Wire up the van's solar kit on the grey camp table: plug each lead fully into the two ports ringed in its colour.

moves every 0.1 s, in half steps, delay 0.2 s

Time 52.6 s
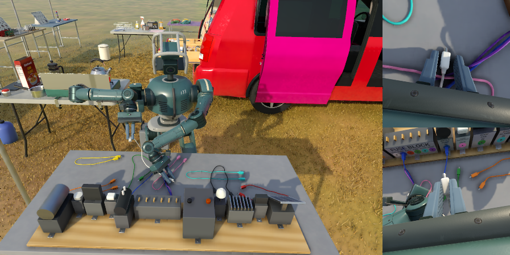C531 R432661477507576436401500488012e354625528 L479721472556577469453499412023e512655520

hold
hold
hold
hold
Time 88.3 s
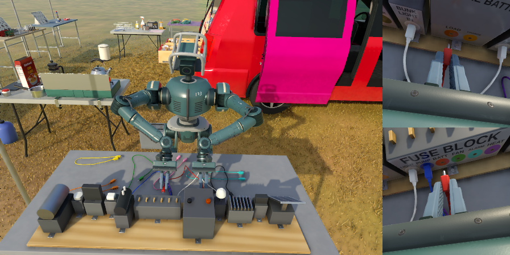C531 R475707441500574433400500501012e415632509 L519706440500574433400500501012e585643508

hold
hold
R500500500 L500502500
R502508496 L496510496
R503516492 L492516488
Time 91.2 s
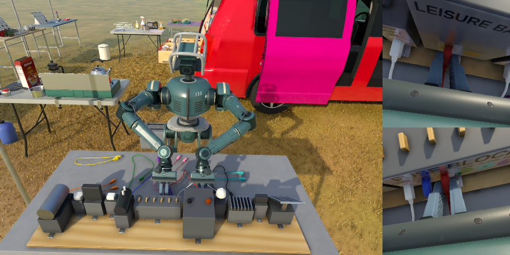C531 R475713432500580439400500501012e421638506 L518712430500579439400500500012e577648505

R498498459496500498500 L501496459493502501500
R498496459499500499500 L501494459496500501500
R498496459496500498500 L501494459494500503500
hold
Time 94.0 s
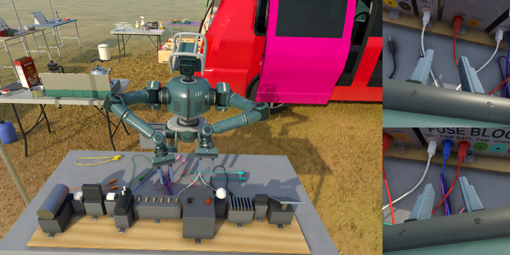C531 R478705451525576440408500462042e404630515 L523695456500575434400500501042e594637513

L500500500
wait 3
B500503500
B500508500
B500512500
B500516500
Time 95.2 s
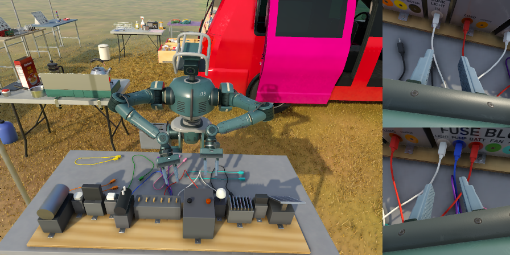C531 R485705451525576440407500462042e411630515 L530696456500576434400501501042e601637513

B501530500
B500533500
B500535499
B500536499
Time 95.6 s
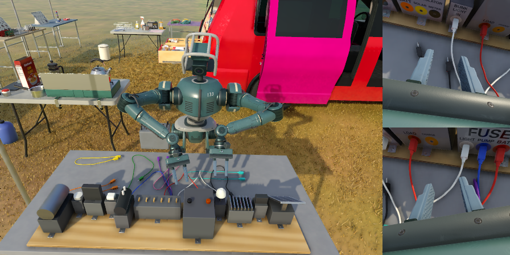C531 R497705451525576440407500462042e423630515 L543696455500576434400501501042e613637513

B500537500
B500538500
B501538500
B501537500
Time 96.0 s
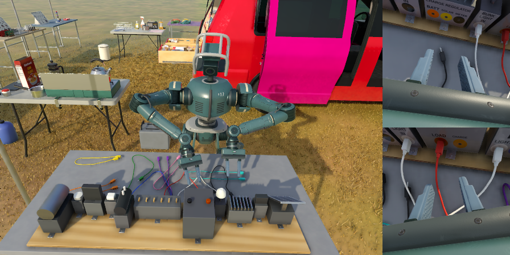C531 R513705451525576440407500462042e439630515 L558696455500576434400501501042e629637512

B500536500
B500535500
R500500500 B500534500
B501532500
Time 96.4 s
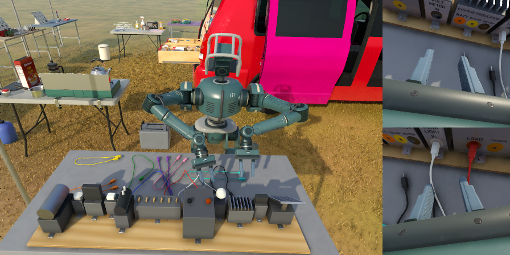C531 R528705450525576440407500462042e456630514 L573696455500576435400501501042e646637512

B501529500
B500526500
B500524500
B500521500
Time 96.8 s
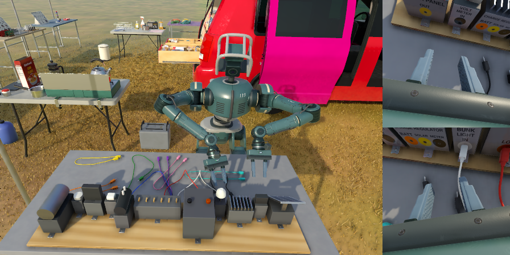C531 R544705450525576440407500462042e470630514 L589696455500576434400500501042e660637512

B500517500
B500513500
B500509500
B500505500
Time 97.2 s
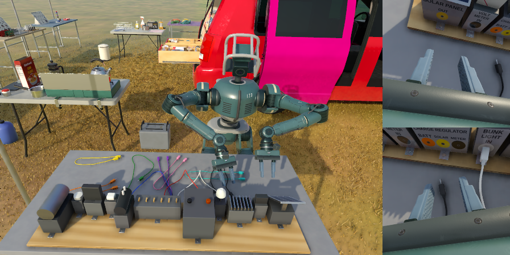C531 R554705450525576440407500462042e479630514 L599696455500576434400500501042e669637512

hold
hold
hold
hold
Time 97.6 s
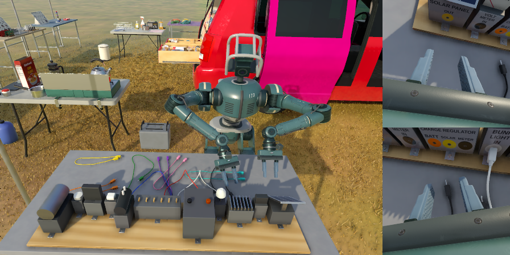C531 R556705450525576440407500462042e482630514 L601696455500576434400500501042e672637512

R504522502500498500485
R510542502
R508554500501498501500
R504554502501498501500
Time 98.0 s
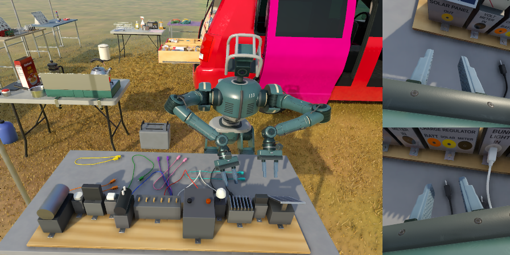C531 R556707450525576440408500462038e482631514 L601696455500576434400501501042e672637512

R501548501500498500500e506530492
R501538501500498500500e507520493
R501528501
R500522500
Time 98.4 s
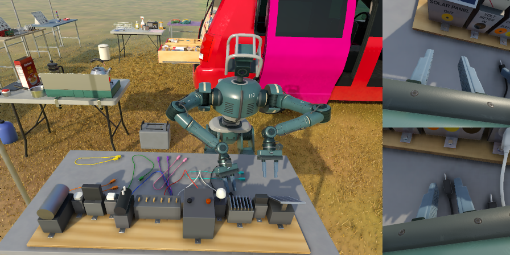C531 R558718450526577441408500460027e484639511 L601696455500576434400501501042e672637512

hold
R500504500
hold
hold
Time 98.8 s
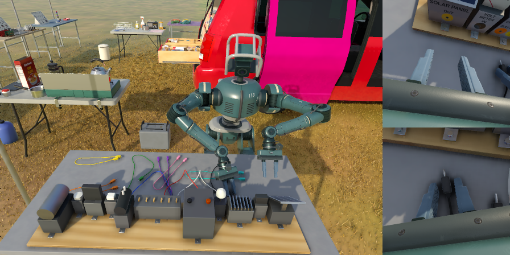C531 R558723451526577441409500460027e485641510 L601696455500576434400501501042e672637512

R500504500500500500473
hold
hold
hold
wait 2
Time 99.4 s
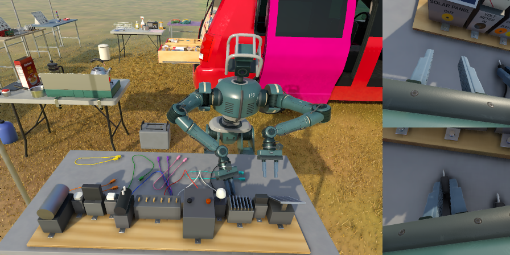C531 R558723451527576441409500459013e485642510 L601696455500576434400501501042e672637512

R497490494
R501464489
R506434489500496500500e503450506
R505412493499490499500e492438515
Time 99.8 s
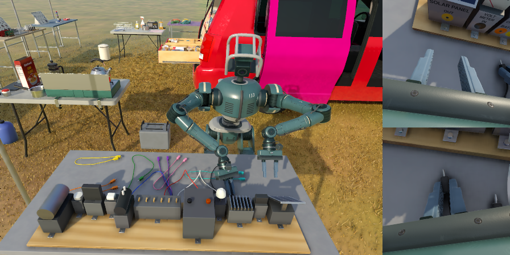C531 R558721450526576441408500460012e485641510 L601696455500576435400501501042e672637512

R501402499494486497500e480436526
R498398504493482495500e474436534
R497398511493478495500
R495398518493478495500e455466543
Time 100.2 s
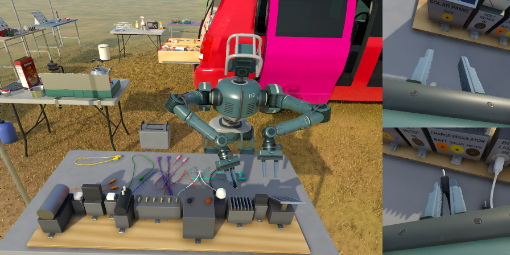C531 R559704449530575441411500454012e483629514 L601696455500576434400501501042e672637512

R493400522493478495500
R492400524493478495500
R493400525495478494500 L508500503500498500500
R492400526495478494500 L522496510500492500500
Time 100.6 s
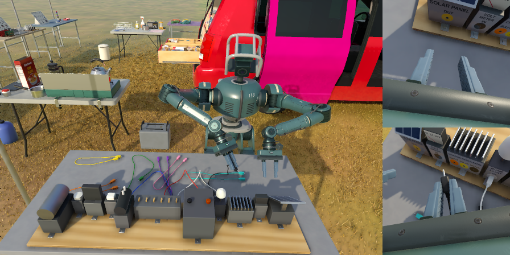C531 R557679453544570443421500439012e474620523 L601696455500576434400501501042e672637512

R491402529495478494500 L535492517500486500500
R491402532493478493500 L544488522500484500500
R490402531493478493500 L551488524500482500500
R490400528495478494500e482500525 L555490525503480500500
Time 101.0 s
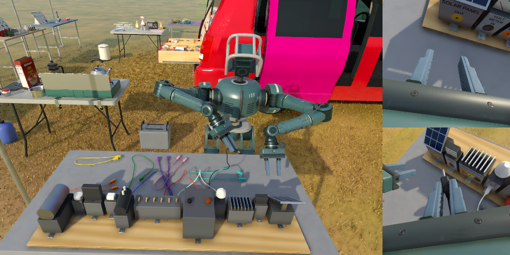C531 R555656459556565448431500427012e465618533 L607694457504576435400500494042e674637513

R492400526496478493500e489496518 L560490527503478500500
R493400528496478493500e494496514 L561490529500478500500
R492400526495478491500e498496507 L561492529500478500500
R492398524495478491500e503494500 L561494529501478499500
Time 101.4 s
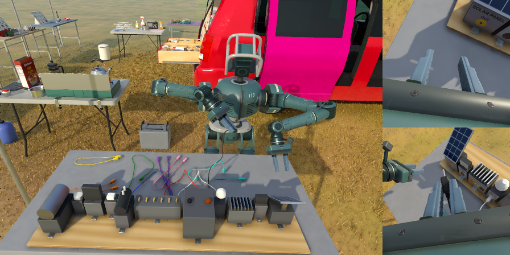C531 R553637464565560454442500418012e461618538 L618692463513576436402500480042e682636519

R492398518496478493500e510488493 L558494526501480499500
R495398515496478493500e519480488 L554496524500482500500
R496404514496480493500e523478487 L550500522500482500500
R498412510496482493500e526478484 L543504521501484499500
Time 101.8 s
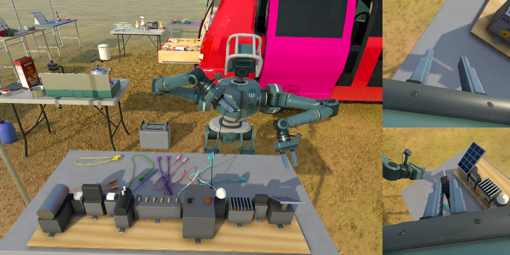C531 R551611469577554465458500409012e461616539 L633690469524576440407500463042e689635525

R498424504499484493500 L535510517503486500500
R499436501499488493500 L528516513501488501500
R500456500499492496500 L518516508500492500500
R500480500499496499500
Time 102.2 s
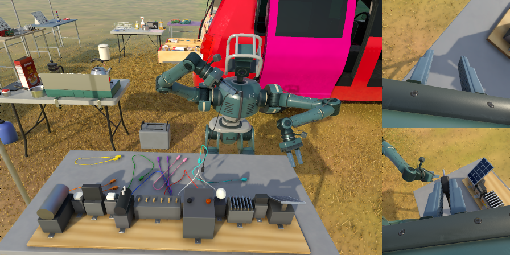C531 R550593471583549475471501404012e467611535 L641692474530577443412500453042e694637531

hold
R500502500
hold
hold
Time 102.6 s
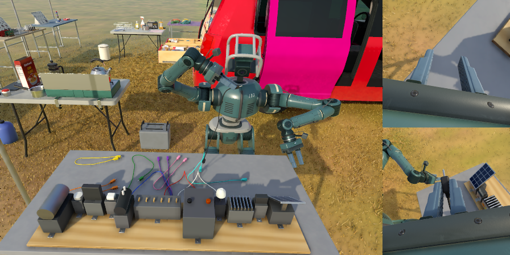C531 R550589471585548477474500404012e470609533 L643693474532577444413500451042e695638531

hold
hold
hold
hold
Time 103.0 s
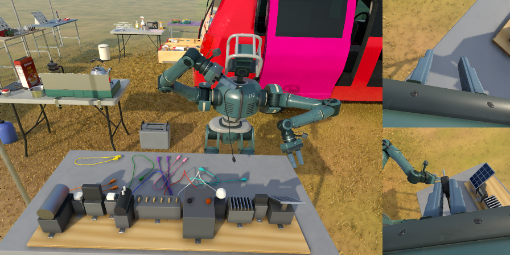C531 R550589471585548477473500404012e470609533 L643693474532577444413500451042e695638531

hold
hold
hold
hold
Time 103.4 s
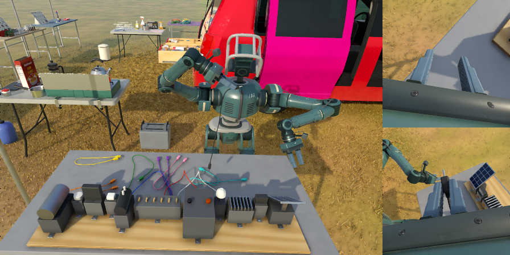C531 R550589471585548477473500404012e470610533 L643693474532577444413500451042e695638531

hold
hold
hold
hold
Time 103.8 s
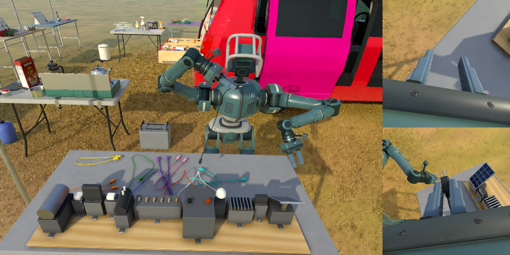C531 R550589471585548477473500404012e470610533 L643693474532577444413500451042e695638531

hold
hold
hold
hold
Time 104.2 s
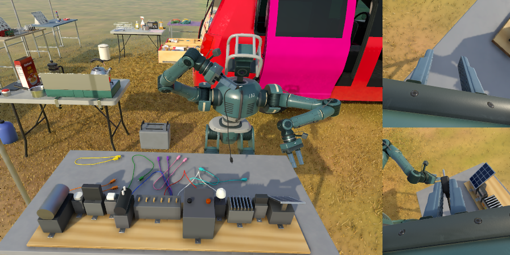C531 R550589471585548477473500404012e470610533 L643693474532577444413500451042e695638531

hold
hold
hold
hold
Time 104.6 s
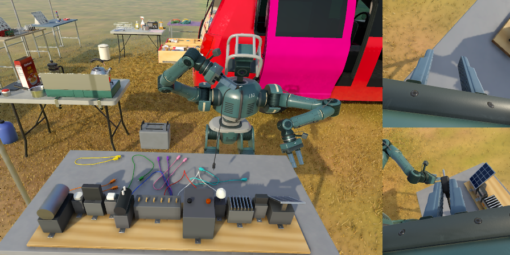C531 R550589471585548477473500404012e470610533 L643693474532577444413500451042e695638531

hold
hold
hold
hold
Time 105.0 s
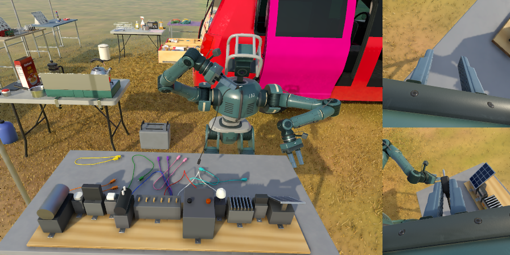C531 R550589471585548477473500404012e470610533 L643693474532577444413500451042e695638531

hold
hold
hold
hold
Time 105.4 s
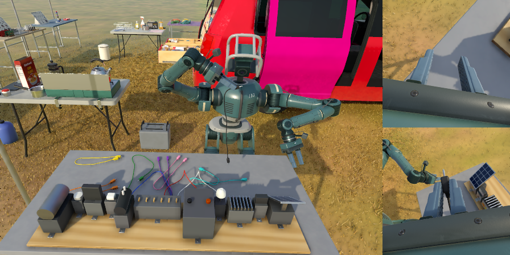C531 R550589471585548477473500404012e470610533 L643693474532577444413500451042e695638531

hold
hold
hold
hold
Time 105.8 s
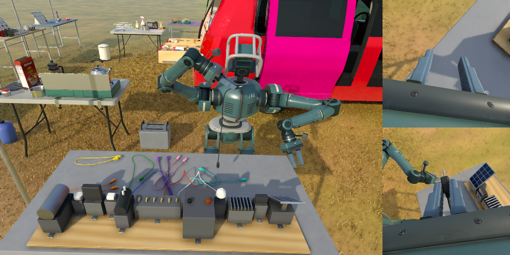C531 R550589471585548477473500404012e470610533 L643693474532577444413500451042e695638531

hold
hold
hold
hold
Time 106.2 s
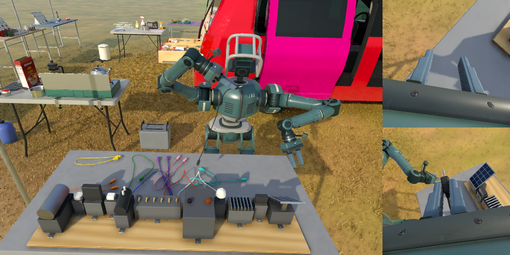C531 R550589471585548477473500404012e470610533 L643693474532577444413500451042e695638531

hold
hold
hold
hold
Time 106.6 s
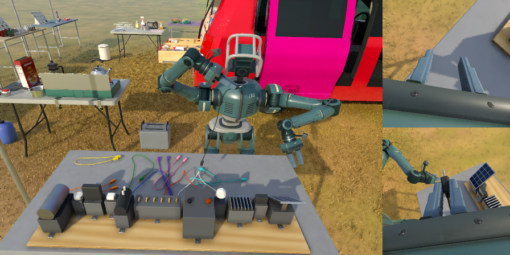C531 R550589471585548477473500404012e470610533 L643693474532577444413500451042e695638531

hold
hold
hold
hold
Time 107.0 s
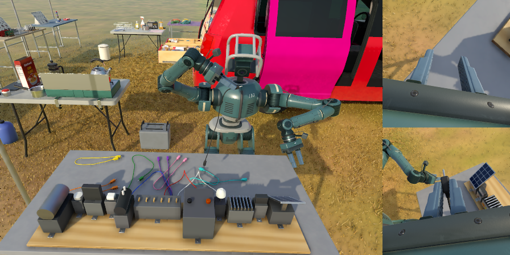C531 R550589471585548477473500404012e470610533 L643693474532577444413500451042e695638531

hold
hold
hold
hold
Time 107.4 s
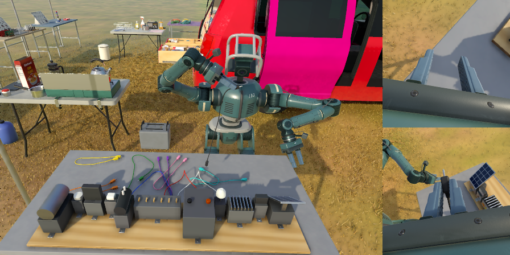C531 R550589471585548477473500404012e470610533 L643693474532577444413500451042e695638531

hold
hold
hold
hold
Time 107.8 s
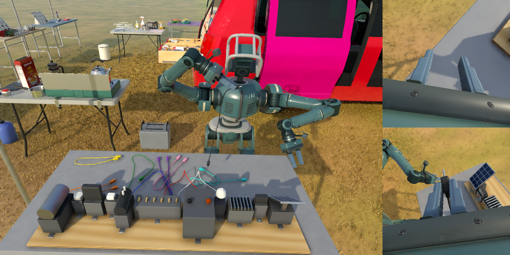C531 R550589471585548477473500404012e470610533 L643693474532577444413500451042e695638531

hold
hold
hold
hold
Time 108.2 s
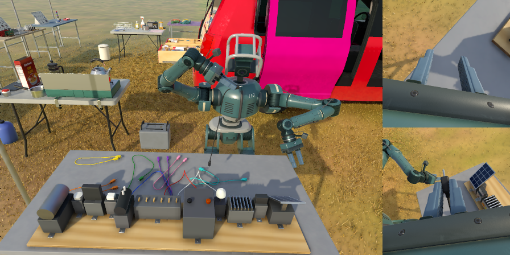C531 R550589471585548477473500404012e470610533 L643693474532577444413500451042e695638531

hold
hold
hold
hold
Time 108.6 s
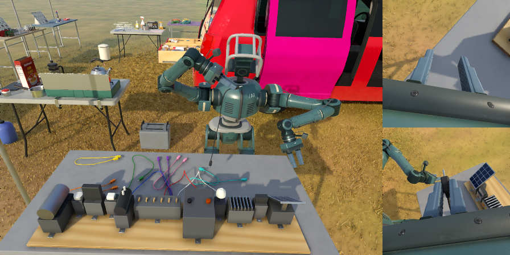C531 R550589471585548477473500404012e470610533 L643693474532577444413500451042e695638531

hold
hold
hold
R529500490500504500500
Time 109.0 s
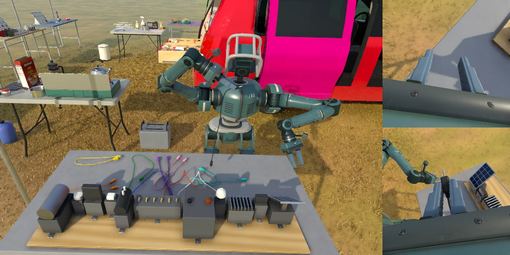C531 R550589471585548477473500404012e470610533 L643693474532577444413500451042e695638531

R559500482500508500500
R583500476500510500500
R593498472500512500500e552468480
R601500471500514500500
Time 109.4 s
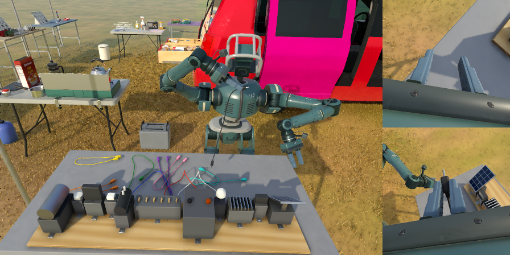C531 R559589469584548474470500405012e473608532 L643693474532577444413500451042e695638531

R605500470500514500500
R604500468500514500500
R604500468500514500500
R604500468499514499500
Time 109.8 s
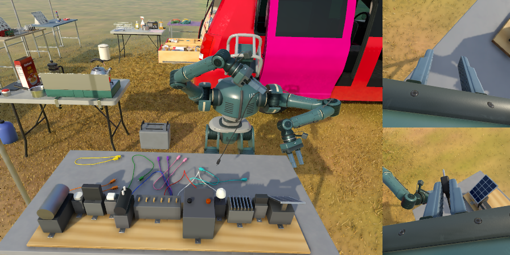C531 R581589462581548466461500408012e487601527 L643693474532577444413500451042e695638531

R604498468499514499500
R602500470500514500500
R601500471500514500500
R592500471500512500500
